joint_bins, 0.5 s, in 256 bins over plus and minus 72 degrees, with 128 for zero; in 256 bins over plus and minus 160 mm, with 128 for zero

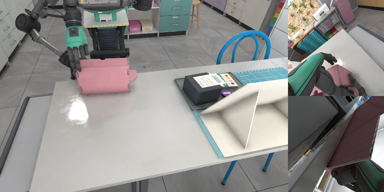R joints 24 50 -49 106 -103 -23 53, 574 -142 821, 99 -11 12, 11 99 2, 3, tips 15 37 123, 22 55 125, 6 55 125, -10 43 56, -22 41 51. L joints 95 -3 -85 71 47 -85 78, 578 -139 896, -1 0 -100, -100 -6 1, 84, tips 15 3 124, 24 -96 125, 6 -96 125, -10 -40 66, -21 -39 60. Torso joints 190. Base. Camera 1272 -10 1284, -74 16 -65, 20 98 2

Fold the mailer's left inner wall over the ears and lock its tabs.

128 128 128 128 128 128 128 0 128 128 128 128 128 128 128 128 128 128 128 128 128 128 128 128 128 125 127 130 132 128 132 129 114 128 128 140 128 128 139 128 128 128 128 128 128 128 128 128 128 128
